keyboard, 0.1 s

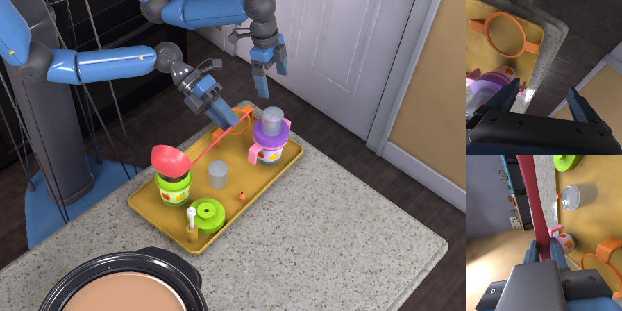R 37 1013 951, 71 45 -54, -37 89 25, 26. L 150 1013 1107, 22 97 -13, 52 -1 86, 94. Base. Camera 1157, 3 77 64, 100 -4 0

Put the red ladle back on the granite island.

R> a12 r3 s7 i1 j1 x11
